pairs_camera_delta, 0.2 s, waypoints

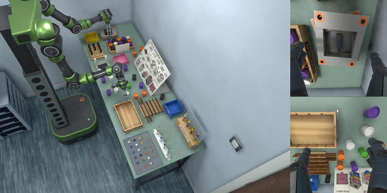R -180 -34 1770, -7 53 85, -48 -76 44, 126, tips 0 -75 146, 12 74 147, -12 74 147. L -378 -695 2268, -7 54 84, -26 -82 50, 126, tips 0 82 142, 12 -81 143, -12 -81 142. Base. Camera 1669, 7 -53 -84

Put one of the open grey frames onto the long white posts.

R: position x=+0 y=+0 z=+0 index index_x=+0 index_y=+0 index_z=+0 middle middle_x=+0 middle_y=+0 middle_z=+0 | L: position x=-1 y=+4 z=+6 thumb thumb_x=+0 thumb_y=+0 thumb_z=+0 index index_x=+0 index_y=-1 index_z=+0 middle middle_x=+0 middle_y=+0 middle_z=+0
